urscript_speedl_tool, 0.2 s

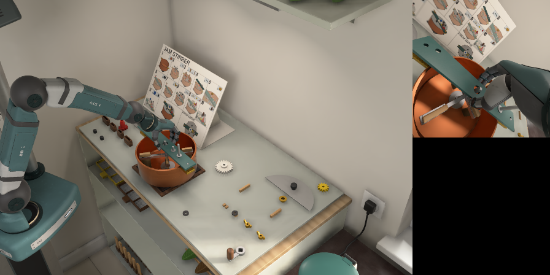R -191 1122 1321, 3 100 -2, 79 -1 62, 42, tips 16 17 125, 24 74 125, 7 74 126. Base. Camera 1270, -2 64 77, 100 4 0

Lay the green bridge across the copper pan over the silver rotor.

speedl(in_tool([0.001, -0.001, 0.046, 0.00, 0.00, 0.00]), a=5)
rq_move(184)
set_thumb([0.000, 0.000, 0.000])
set_index([0.000, 0.000, 0.000])
set_middle([0.000, 0.000, 0.000])
set_base([0.000, 0.000, 0.00])
